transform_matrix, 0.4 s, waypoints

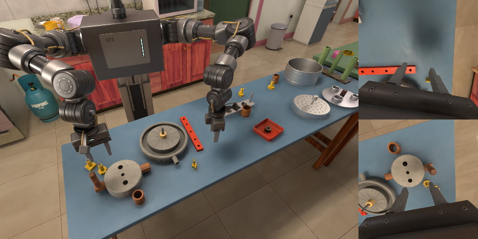R 603 -161 191, 0 1 -100, 20 -98 -1, 53. L 558 302 113, 0 0 -100, 98 -18 0, 56. Base. Camera 1101 12 762, -71 17 -68, 26 97 -2
right matrix: 0.980 0.197 -0.004 0.603 0.197 -0.980 0.008 -0.161 -0.002 -0.008 -1.000 0.191; gripper: 0.053
left matrix: 0.185 0.983 0.001 0.558 0.983 -0.185 0.000 0.302 0.000 0.001 -1.000 0.113; gripper: 0.056
base: 0.000 0.000 0.000

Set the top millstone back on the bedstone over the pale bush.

right matrix: 0.979 0.206 0.003 0.630 0.206 -0.978 0.006 -0.208 0.004 -0.005 -1.000 0.165
left matrix: 0.076 0.997 0.000 0.568 0.997 -0.076 0.001 0.206 0.001 0.000 -1.000 0.119
